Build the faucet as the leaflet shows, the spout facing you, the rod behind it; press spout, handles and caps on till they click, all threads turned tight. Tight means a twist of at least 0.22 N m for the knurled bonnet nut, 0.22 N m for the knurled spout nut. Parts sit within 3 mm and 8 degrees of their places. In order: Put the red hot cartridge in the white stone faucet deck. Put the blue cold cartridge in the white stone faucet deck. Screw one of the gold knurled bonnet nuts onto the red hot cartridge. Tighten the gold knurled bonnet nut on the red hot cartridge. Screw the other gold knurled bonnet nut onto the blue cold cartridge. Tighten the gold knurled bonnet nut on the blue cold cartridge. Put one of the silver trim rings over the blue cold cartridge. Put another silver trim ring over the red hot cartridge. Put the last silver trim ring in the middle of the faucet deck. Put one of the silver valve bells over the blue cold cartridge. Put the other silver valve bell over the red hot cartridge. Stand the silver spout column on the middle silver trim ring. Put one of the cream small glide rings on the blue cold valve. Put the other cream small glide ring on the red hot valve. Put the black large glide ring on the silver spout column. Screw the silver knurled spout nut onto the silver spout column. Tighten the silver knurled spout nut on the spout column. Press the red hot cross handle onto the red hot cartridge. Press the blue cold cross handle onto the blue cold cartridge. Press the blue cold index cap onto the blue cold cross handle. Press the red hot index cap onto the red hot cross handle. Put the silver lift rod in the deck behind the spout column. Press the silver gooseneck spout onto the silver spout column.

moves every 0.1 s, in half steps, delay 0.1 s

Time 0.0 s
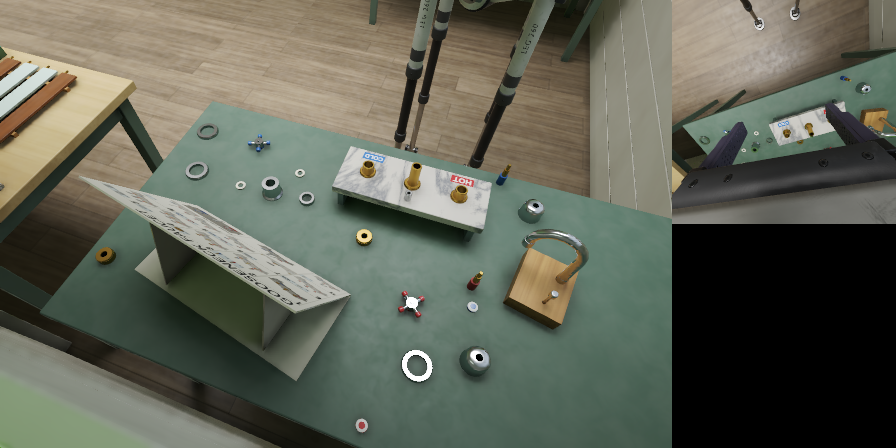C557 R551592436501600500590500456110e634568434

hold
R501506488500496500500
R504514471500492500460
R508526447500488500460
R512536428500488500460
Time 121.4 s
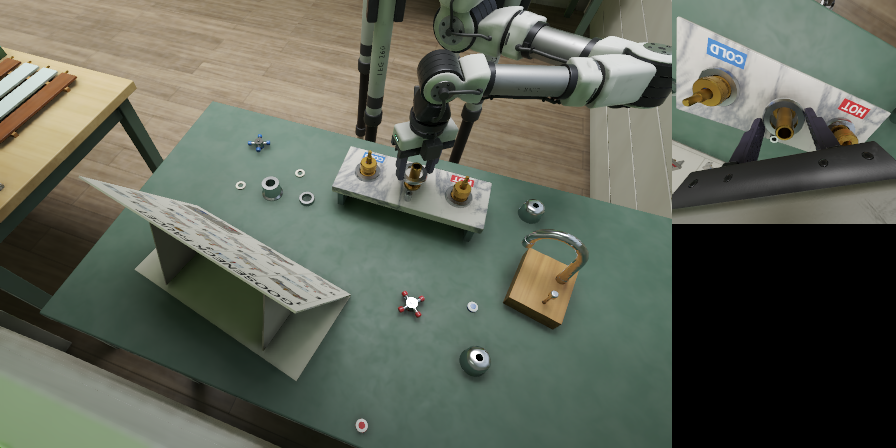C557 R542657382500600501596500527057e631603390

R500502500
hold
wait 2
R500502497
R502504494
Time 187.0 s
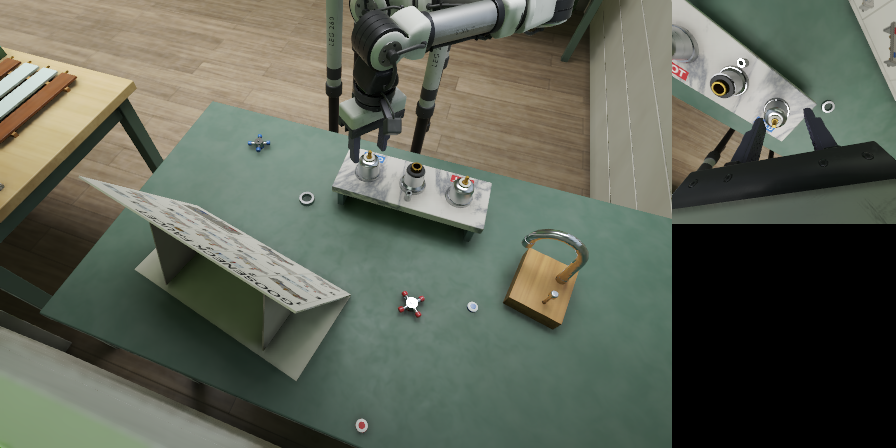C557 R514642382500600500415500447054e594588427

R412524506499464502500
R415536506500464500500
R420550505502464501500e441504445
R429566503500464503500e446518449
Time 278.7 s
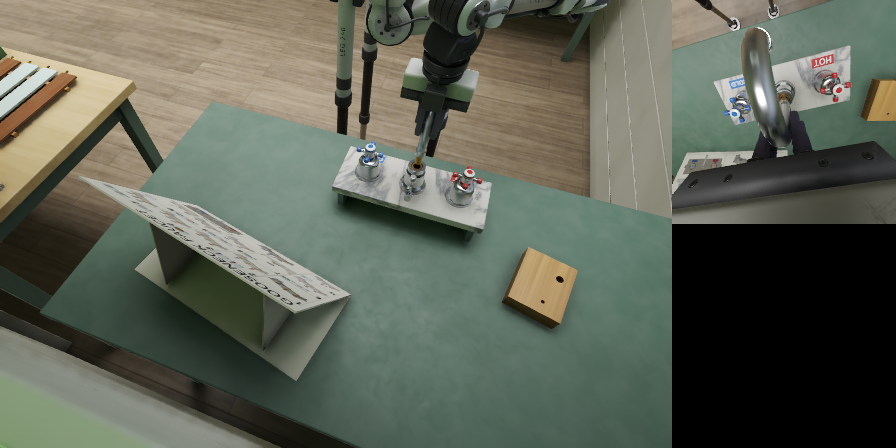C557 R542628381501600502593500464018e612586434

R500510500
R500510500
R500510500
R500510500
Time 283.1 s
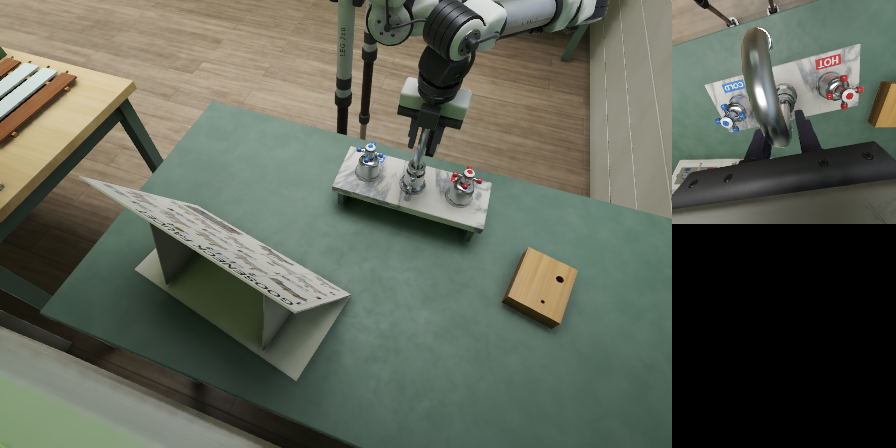C557 R542636381501600502593500464031e613591434

R500454497
R498434499
R499424502502500501529
R499422504
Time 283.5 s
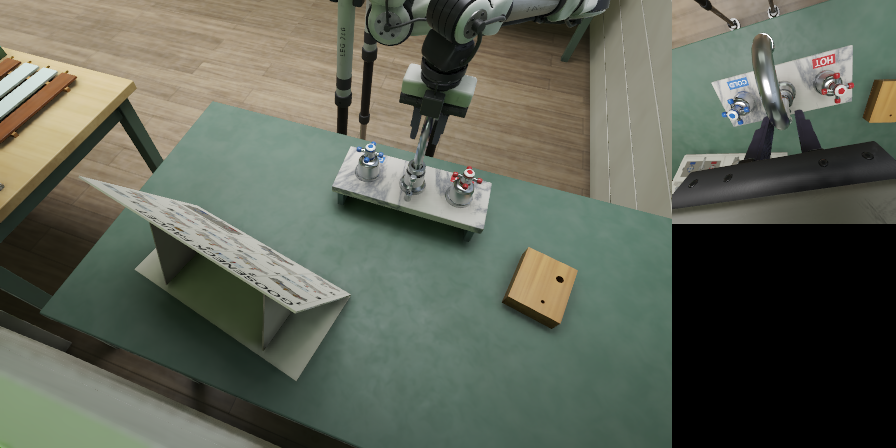C557 R541628381501600502593500464031e612587433

R500426507e487460508
R500424514
R499424522
R499438519e491484496
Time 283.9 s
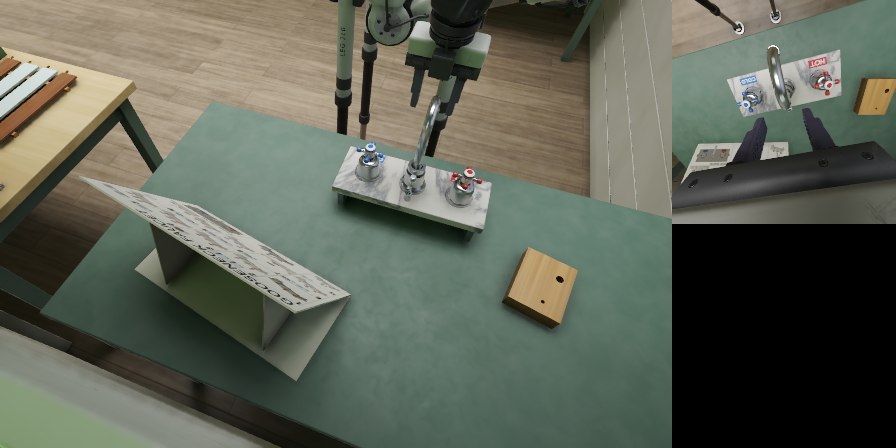C557 R541611382500600502593501464058e609579435

R499458512e494496491
R499480504e496498495
hold
hold
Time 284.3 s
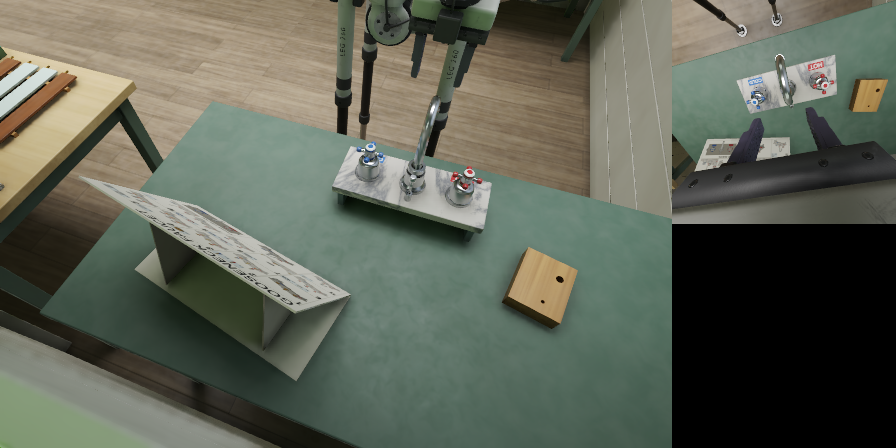C557 R541601385500600502593501464060e608577434

hold
hold
hold
hold
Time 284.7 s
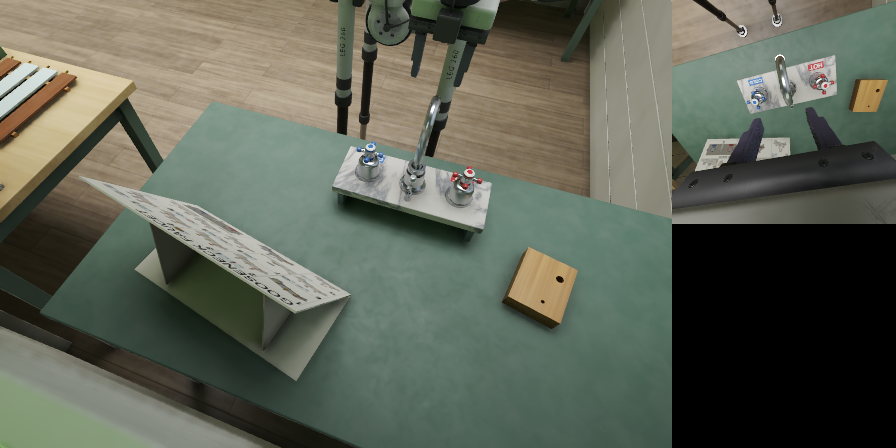C557 R541601385500600502593501465060e608577434

hold
hold
hold
hold
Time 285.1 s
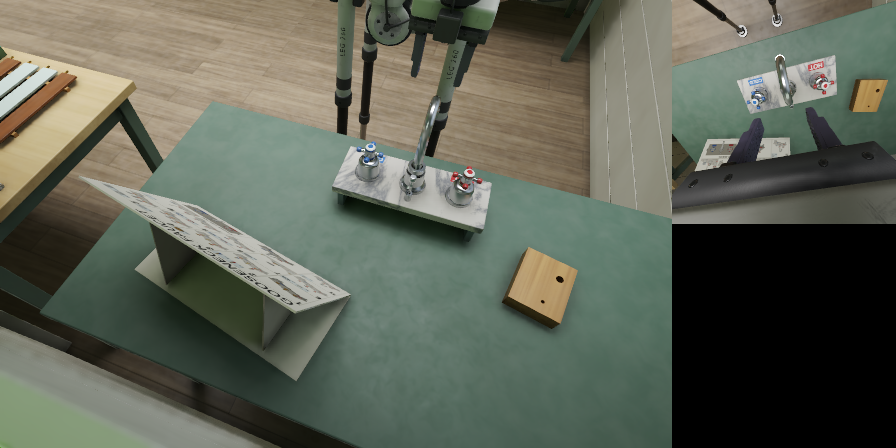C557 R541601385500600502594501465060e608577434

done
